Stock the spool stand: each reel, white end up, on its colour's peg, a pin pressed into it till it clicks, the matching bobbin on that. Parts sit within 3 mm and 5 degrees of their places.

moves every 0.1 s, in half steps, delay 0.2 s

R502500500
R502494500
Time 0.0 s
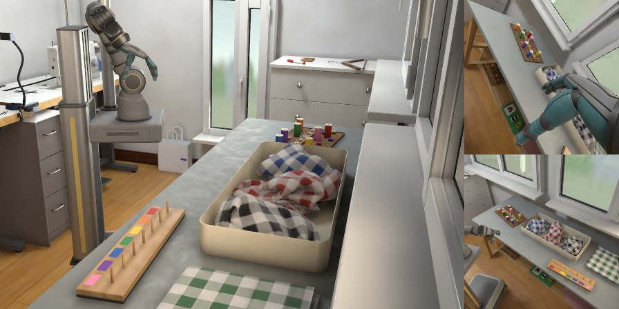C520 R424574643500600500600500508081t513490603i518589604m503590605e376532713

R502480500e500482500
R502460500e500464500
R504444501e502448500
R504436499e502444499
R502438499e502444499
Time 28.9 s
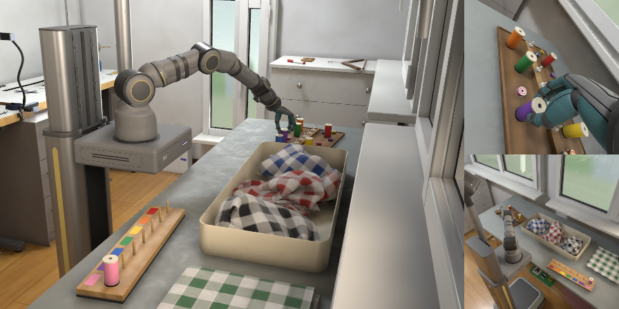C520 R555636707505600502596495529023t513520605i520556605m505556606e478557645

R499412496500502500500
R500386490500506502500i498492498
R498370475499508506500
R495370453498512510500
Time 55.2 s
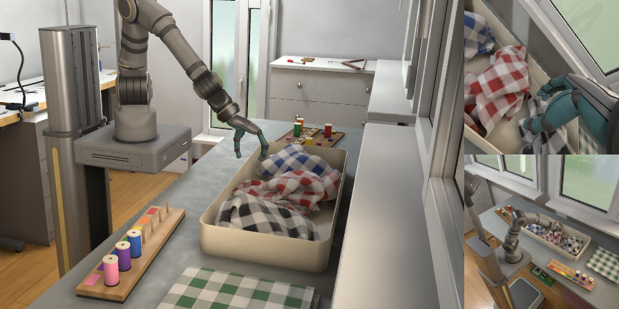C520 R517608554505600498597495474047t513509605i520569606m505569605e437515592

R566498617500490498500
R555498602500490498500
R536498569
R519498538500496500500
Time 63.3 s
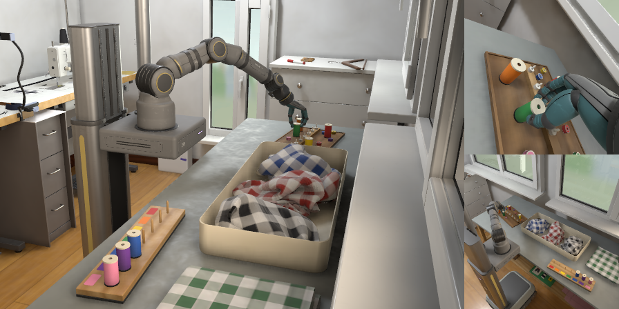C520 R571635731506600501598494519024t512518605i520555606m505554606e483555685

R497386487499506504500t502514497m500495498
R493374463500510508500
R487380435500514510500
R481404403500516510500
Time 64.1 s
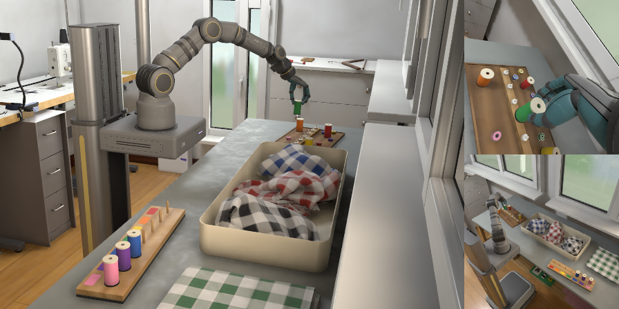C520 R568606715499600501600501508022t512520605i520555606m505554605e476533673

R471494353500516510500
R471498353500516510500i498489497
R471498353500518510500
R471500353500518510500
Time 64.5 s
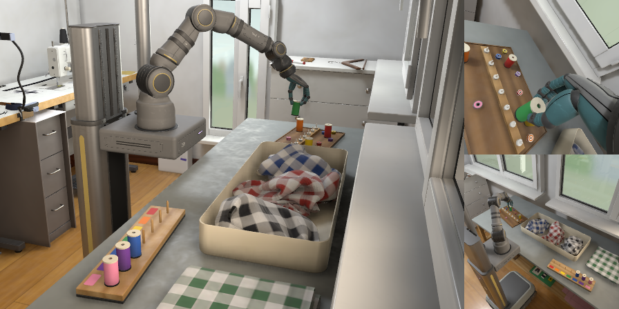C520 R563604691493600501600507499022t513520605i520555606m505554605e472524663

R471500353500518508500
R471500353500518508500
R470498354500516508500
R468498354500516508500
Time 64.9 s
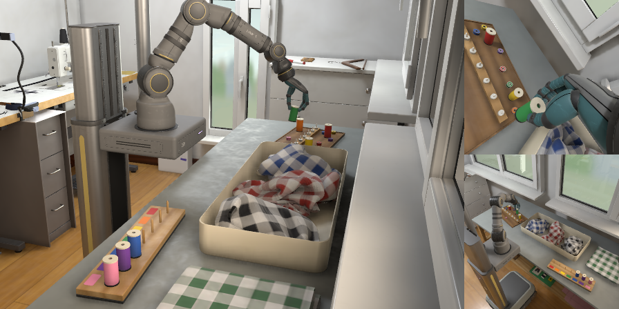C520 R559604668488599502599512489022t513520605i520555606m505554605e468520654

R467498354500516506500
R464500355501518504500
R460500356501518504500
R457500357501518504500
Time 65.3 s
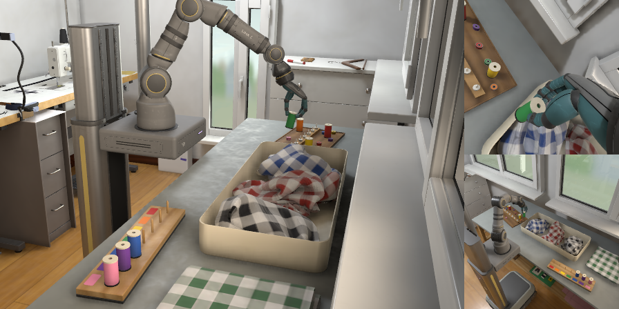C520 R553604644485599503597516480022t513520605i520555606m505554605e465517646

R453500358501516504500t503517496i499490497m499495499
R449500359501516502500t503518495i498489497m499494498
R446500361500518502500
R441500364500518502500
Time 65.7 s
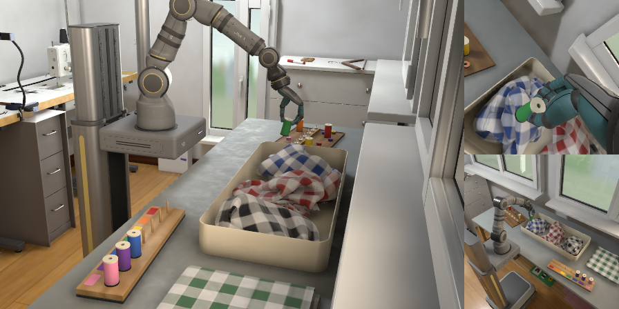C520 R546604621483598506594518471022t513520605i520555606m505554605e462516640

R437500365500518502500
R434500366500516500500t502516496i499489497m500495498
R430500367498516500500t502517495i499488496
R427500370499518498500t502518495m500494498
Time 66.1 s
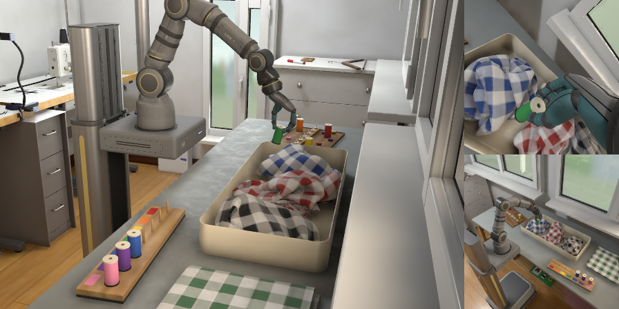C520 R537604599483598508590519462022t513520605i520555606m505554605e460516635

R422500373499518498500
R420500375499518498500
R418500376497516497500
R413500379497516497500
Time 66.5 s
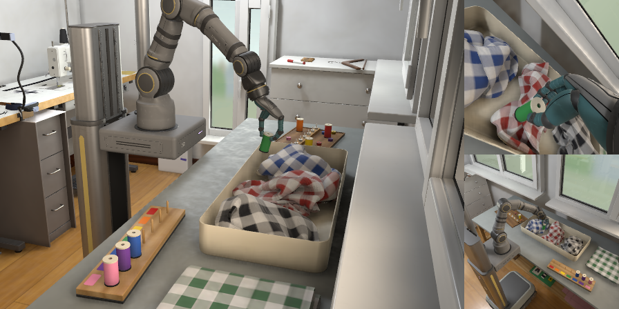C520 R525604578485598509587517453022t513520605i521555606m505554605e458516629

R410498383497518495500
R407500386497518495500
R404500387495518495500
R402500389495518495500
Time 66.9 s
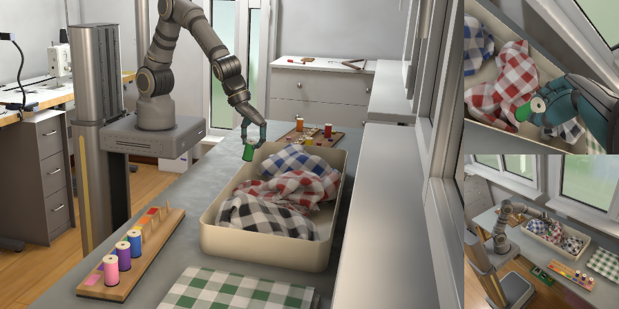C520 R511604558488599509582515445022t513520605i521555606m505554605e456517623

R400500390493516494500
R399500392493516494500
R399500392493516494500
R399500394493518494500
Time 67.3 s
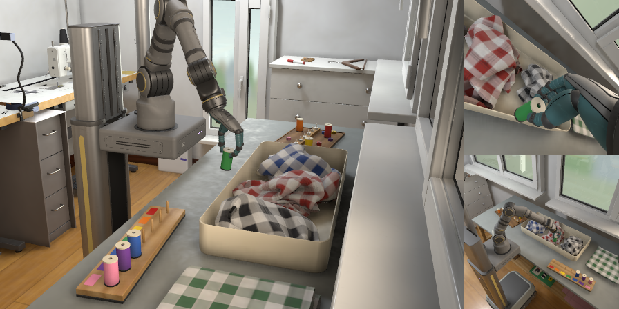C520 R495604540492599507577511437022t513520605i521555606m505554605e453520615

R397500394493518494500
R399502394493518494500
R399504394491518494500
R399508394491518494500
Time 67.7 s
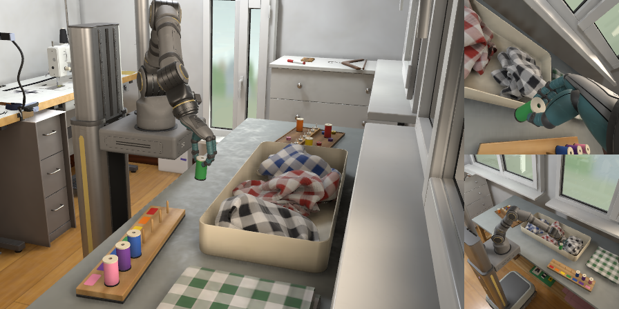C520 R479604522496600504570506429022t513520605i521555606m505554605e449525606

R399516394489518493500
R403532400491516494500
R412550408491516494500
R435562432493512494500
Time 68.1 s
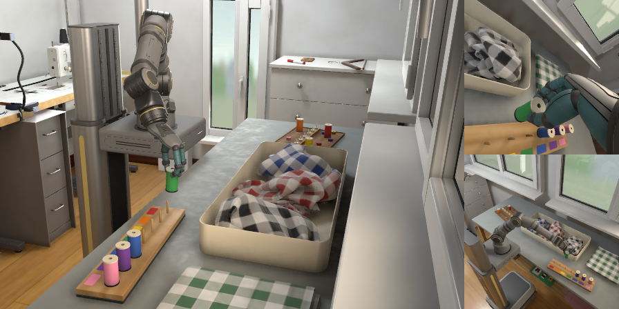C520 R462606504500600500563500423022t513520605i521555606m505554605e444534595

R459564457493510496500
R483546479
R494524492
hold
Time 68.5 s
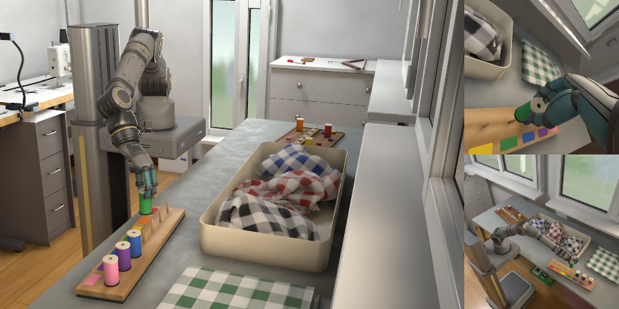C520 R452616493503600497558495419022t513520605i521555606m505554605e439543587

hold
hold
hold
hold
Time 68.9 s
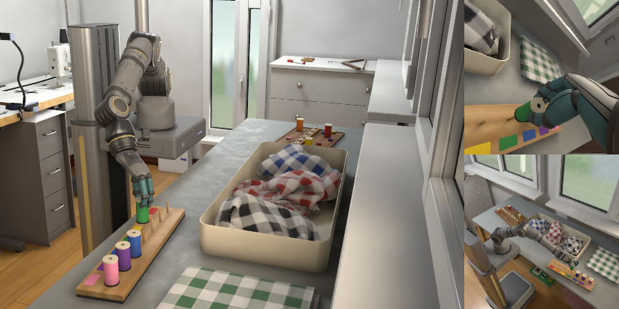C520 R451618493503600496557495418022t513520605i521555606m505554605e439544587

R504500501
R503500503
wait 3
R500514498500500498500
R500530498502500499500
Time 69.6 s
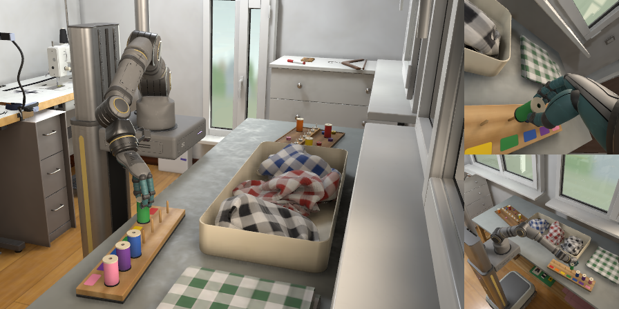C520 R451618493503600496557495418022t513520605i521555606m505554605e439544587

R499540498
R500542500
R500544500
R502550500e500524490
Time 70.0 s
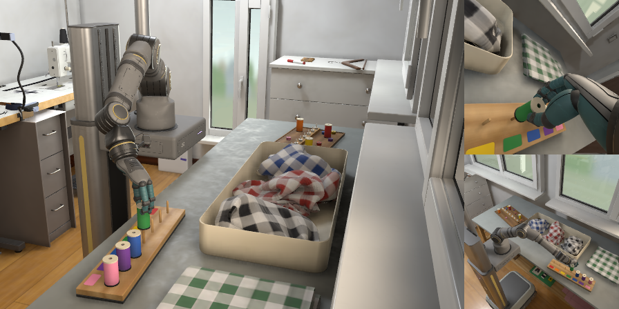C520 R451623493504600497557495418022t513520605i521555606m505554605e438547586

R502546500e501524488
R502538500e502520492
R500522500
hold
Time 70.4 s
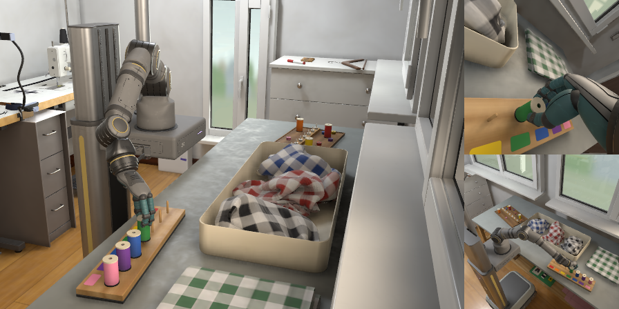C520 R451631493504600497557495418022t513520605i521555606m505554605e438550584

hold
hold
hold
R502502500t501514496i498490497m501496498
Rt500505499i499497499m500499499
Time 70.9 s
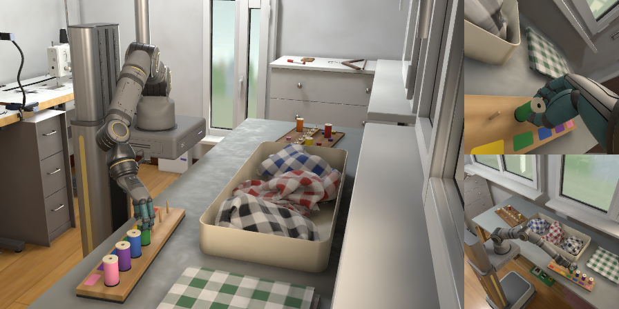C520 R451632492504600497557495418022t513520605i521555606m505554605e438551583

R502504500t500499500i500501500m500501500
Ri500502500m499501500
Rt501498500i500502500m500502500
Rt501498500i500502500m500503500
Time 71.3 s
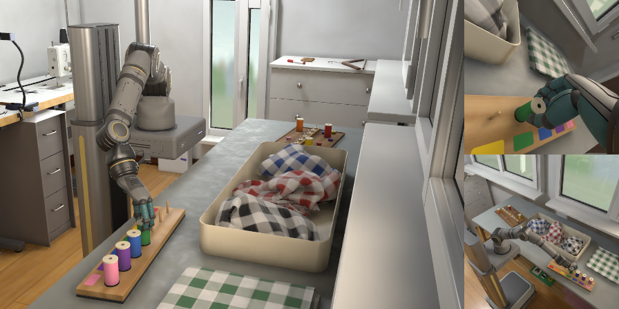C520 R451632492504600497557495418025t512518605i521556606m505555605e438551583

Rt500495500i500507500m500507500
R502494500t500491499i500511499m500512500
R502472500t500492499i500510499m500511500
R505446505500498500500t500496500
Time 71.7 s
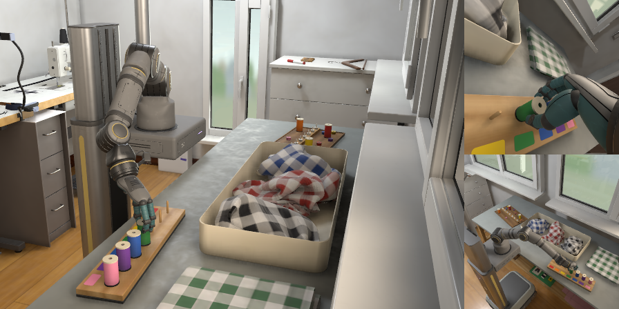C520 R451632492504600497557495418036t513514605i520563606m505562605e438552583

R519418521500488500500
R539406543500478500500m501501500
R563416569500472500500
R583436589500468500500
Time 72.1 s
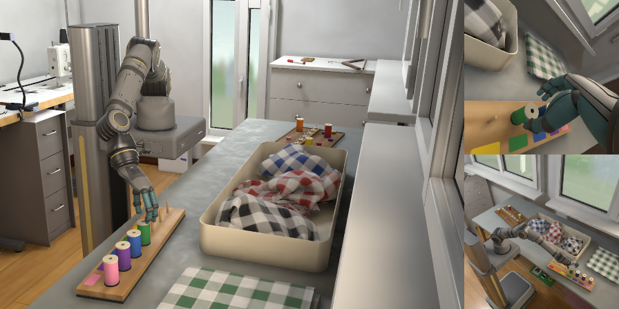C520 R453622495504600497561495421047t513509604i521569605m505569605e439545587

R596462602500468500500
R601478608500468500500
R602490610500468500500
R602494612502466499500
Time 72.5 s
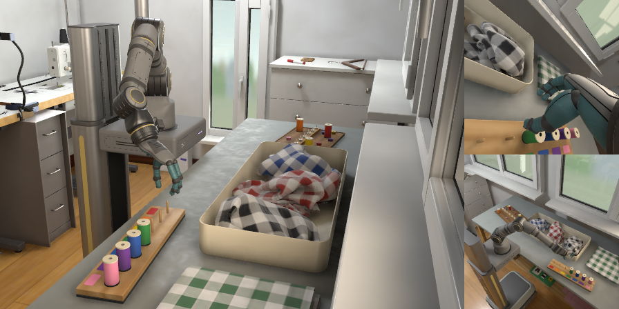C520 R467614510504600497574494433047t513509605i521569605m506569605e442532596

R602498612502466500500
R602500610502466500500
R602500610500468500500
R602498610500468498500
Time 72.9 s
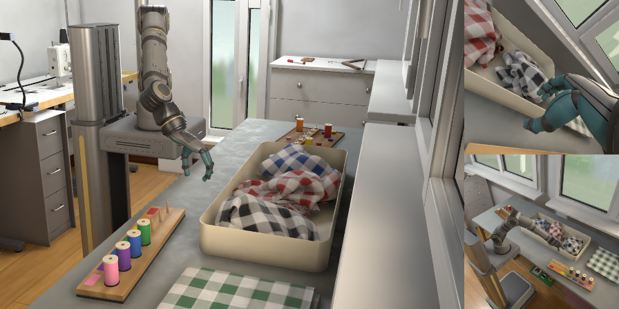C520 R484613528505600498585495448047t513509605i521569605m506569605e444525605

R600498612500468498500
R598498613500468500500
R597500615502468500500
R595500616502466500500
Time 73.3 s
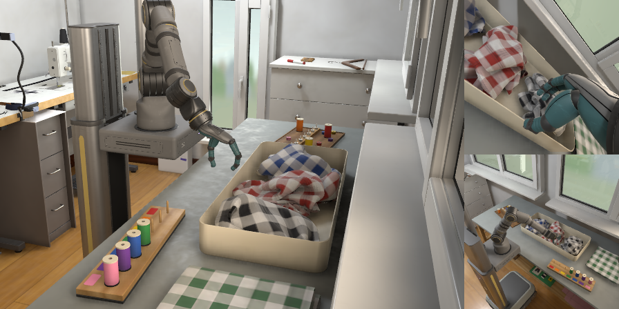C520 R500613547506600498593494464047t513509605i521569605m506569605e447521611

R593500616502466500500
R590498617500466500500
R590498619500468500500
R587498621500468500500
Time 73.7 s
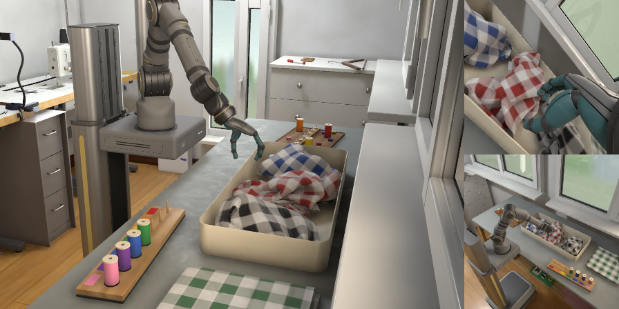C520 R515613566505600500598495482047t513509605i521569605m506569605e450519616

R585500620500468500500
R583500622500468498500
R582500626500468498500
R580498627500468498500
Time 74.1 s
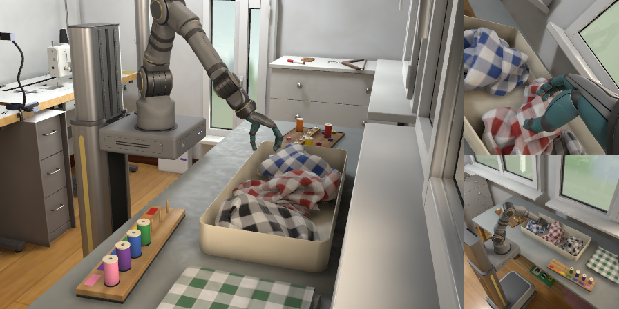C520 R529613586505600500600495500047t513509605i521569605m506569605e453518620

R577498629500468500500
R575498628500468500500
R573498630500468500500
R570498631500468500500
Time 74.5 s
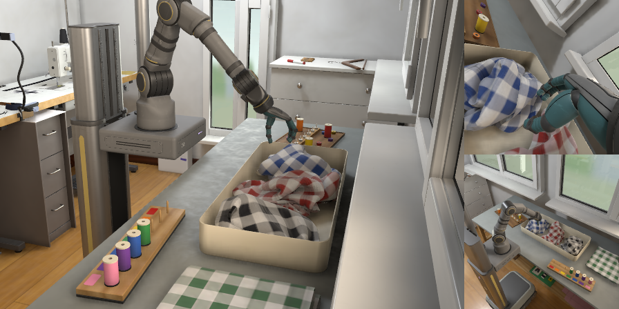C520 R542613607505600501598494518047t513509605i521569605m506569605e458518623

R566498632500468500500
R566498634500466500500
R563500635502466499500
R563500635502468499500
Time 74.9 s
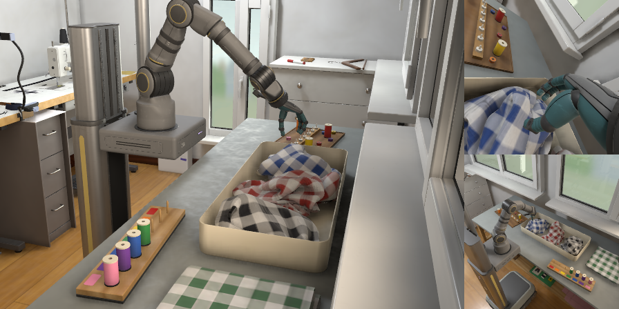C520 R553612629505600502593495536047t513509605i521569605m506569605e465521626

R561500635500468498500
R561502635500468500500
R562510633500468500500
R560520630500468500500
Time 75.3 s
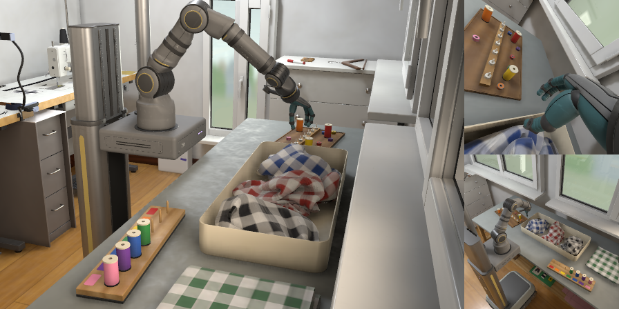C520 R563613651505600503585495553047t513509605i521569605m506569605e475525631

R558542624500468498500e573562545
R550560612500470498500
R537574581500476498500
R523572549500482498500
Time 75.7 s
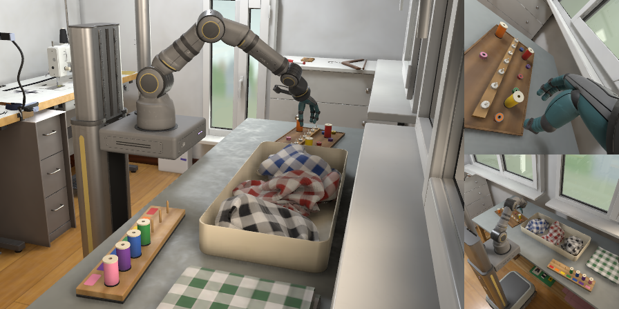C520 R573618672504600504574495567047t513509605i521569605m506569605e487534638

R509552521
hold
hold
hold
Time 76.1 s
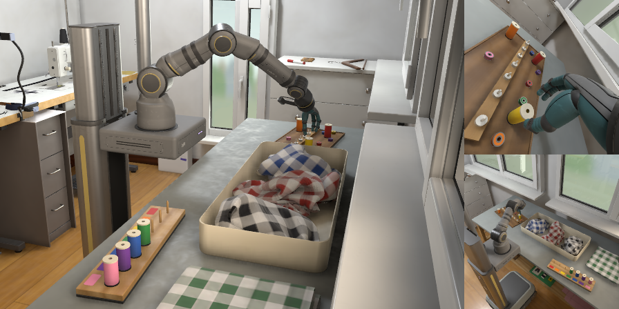C520 R576628678504600504568495573047t513509605i521569605m506569605e493542639

hold
hold
hold
R497498495
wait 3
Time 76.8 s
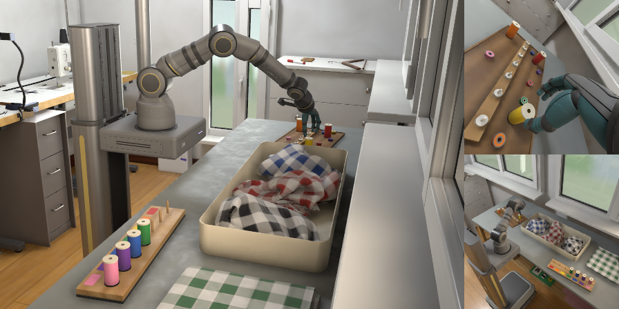C520 R576628678504600504568494573047t513509605i521569605m506569605e493542639

hold
R499520498t500505500i499495500m500495500
R498538500500500502500
R498546500t500505500i500495500m500495500
R500538500t500504500i500495500m500495500
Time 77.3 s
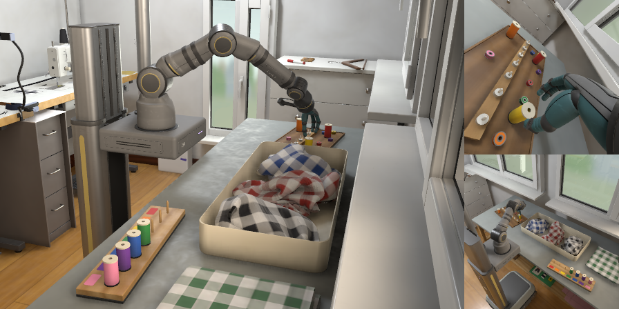C520 R575629678504600504569494573043t513511605i520567605m506567605e493543639

R500522498t500504500m500495500
Rt500504500i500496500m500495500
Rt500504500i500496500m500495500
Rt500504500i500496500m500495500
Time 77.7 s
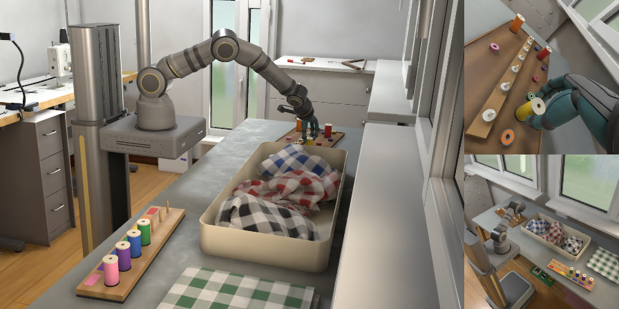C520 R575635678503600504569495573032t513516605i520561605m506561605e495546638

Rt500505500i500496500m500495500
Rt499500500i500496500m500495500
Rt500503499i500499500m500499499
R498496500t501510497i499498499m499497498
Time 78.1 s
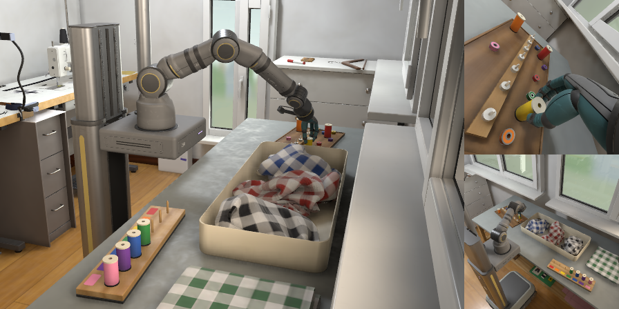C520 R575635678503600504569495573025t513519605i520557605m506556606e495546638

R498476500t501518495i499496498m499495497
R499448498t501517495i499494498m499493497
R499412496500504500500t501515496i499493498m500492497
R497386487500508500500
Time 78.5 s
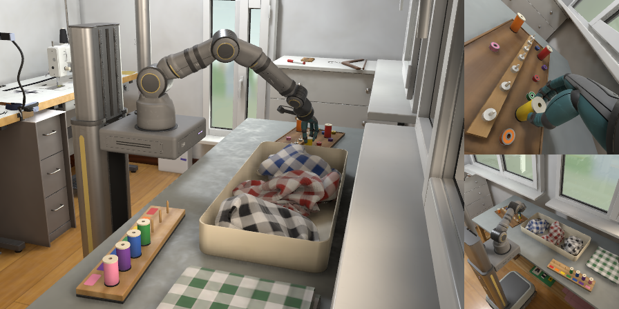C520 R575634678503600504569495573023t513521604i520558605m505556605e494545639

R486376466500514500500i499492498
R474382440500520500500
R459404409500524500500
R450428388500526500500
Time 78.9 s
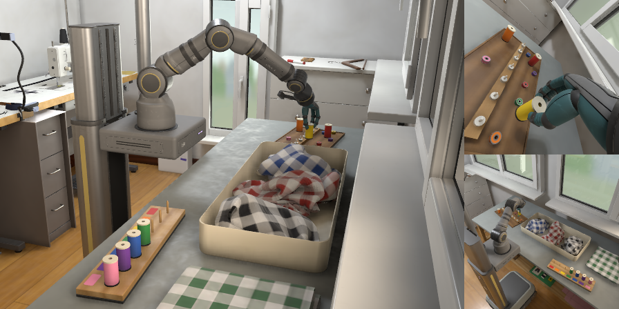C520 R574617675504600504572495569023t513521604i520557605m505556605e486533639

R443456374500526500500
R442474368500526502500
R441488366500524502500
R439494363500524502500
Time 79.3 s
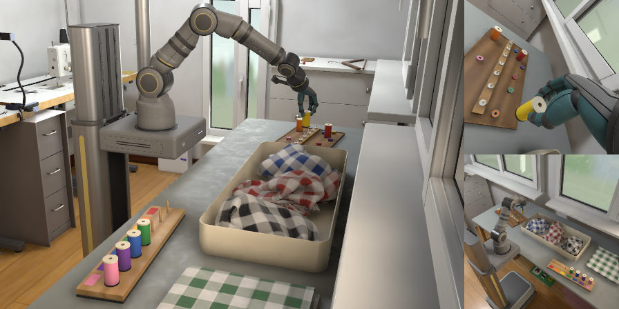C520 R567605660505600503580494560023t513521604i520557605m505556605e476525636

R439498365500524500500
R437500365500526500500
R436500367500526500500
R434500366500526502500
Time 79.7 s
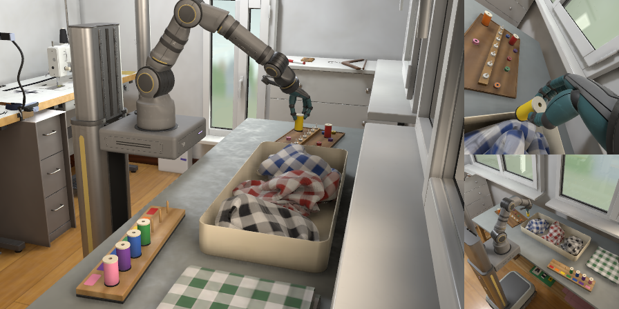C520 R557604636505600503589494546023t513521604i520557605m505556605e465519629

R432500368500526502500
R432500370500526502500
R429500371500526500500
R427500372500524500500
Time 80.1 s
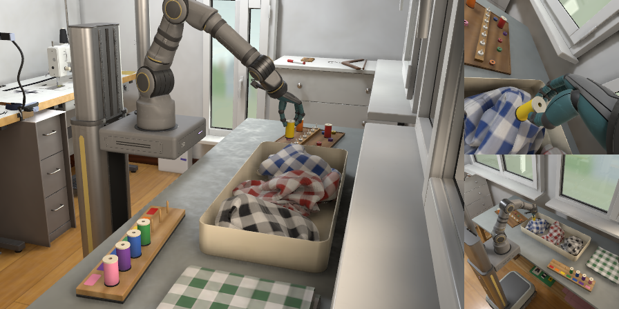C520 R546604614505600502594495533023t513521604i520557605m505556605e458517627

R422500373500524500500
R422500375500524502500
R418500376500526502500
R417500378500526502500e488504483
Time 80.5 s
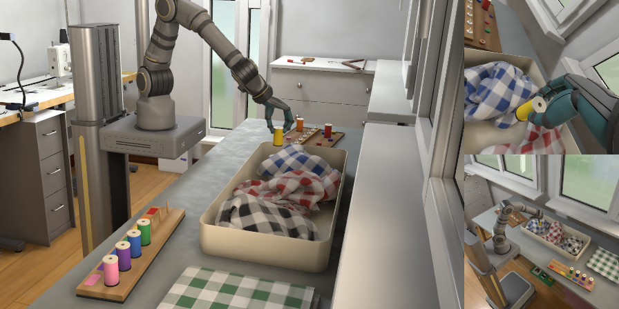C520 R534604593505600501598494519023t513521604i520557605m505556605e454516624

R415500380500526500500
R412500381500526500500
R409500385500526500500
R405498386500526500500
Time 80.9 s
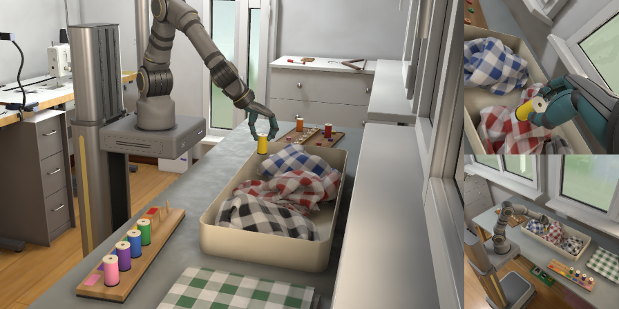C520 R520604573505600501600495505023t513521604i520557605m505556605e452517621

R402498389500526502500
R400500390500526502500
R399500394498524501500
R396500396498524500500
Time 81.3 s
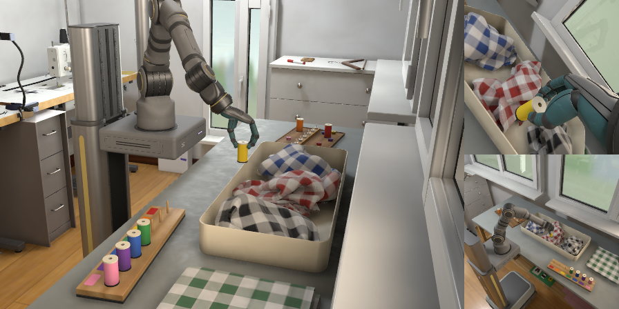C520 R507604557505600500600495492023t513521604i520557605m505556605e450519616

R395500400500526500500
R393500399500526500500
R393500399500526500500
R393502399500526502500
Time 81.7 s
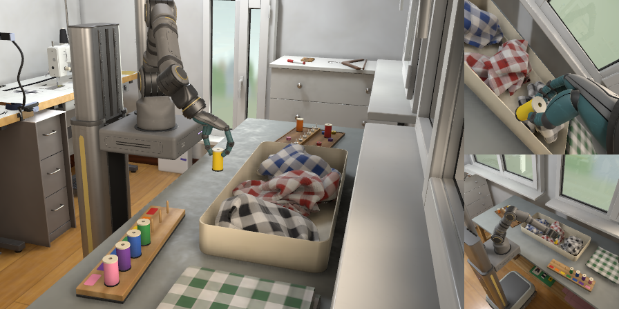C520 R488604537505600499597495476023t513521604i520557605m505556605e446523608

R393508401500526502500
R395516402498526501500
R398534406498526500500
R408550415498524500500
